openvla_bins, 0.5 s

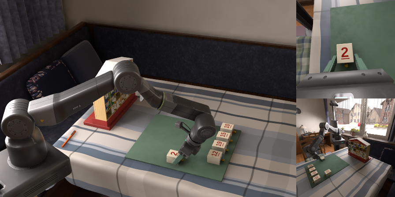R 130 254 1696, -43 64 63, 41 -49 77, 55. Base. Camera 1134, -5 -85 -52

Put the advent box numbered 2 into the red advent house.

130 130 128 134 121 138 126 128 128 128
